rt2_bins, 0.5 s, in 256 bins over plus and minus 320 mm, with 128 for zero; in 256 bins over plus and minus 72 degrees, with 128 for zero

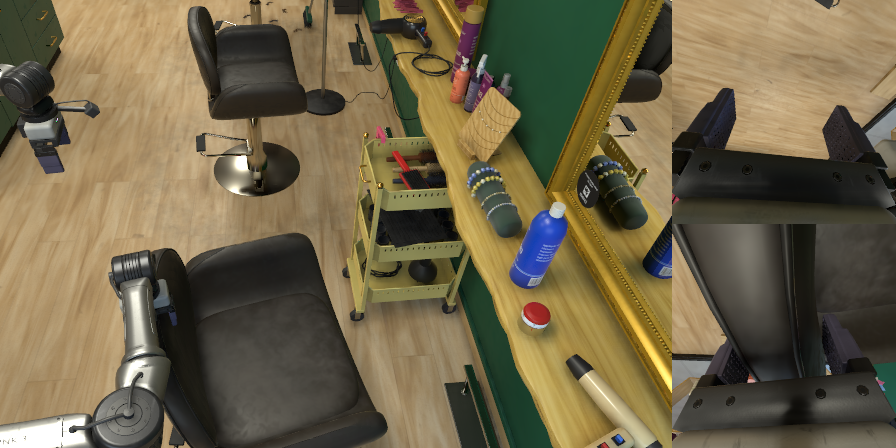R 397 110 42, 0 0 -100, 99 11 0, 75. L 230 440 276, 0 0 -100, 0 -100 0, 94. Base. Camera 604 -590 1008, 19 68 -71, 97 -23 5

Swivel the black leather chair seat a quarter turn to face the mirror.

0 128 144 128 128 128 110 76 152 118 127 127 128 129 0 128 128 128
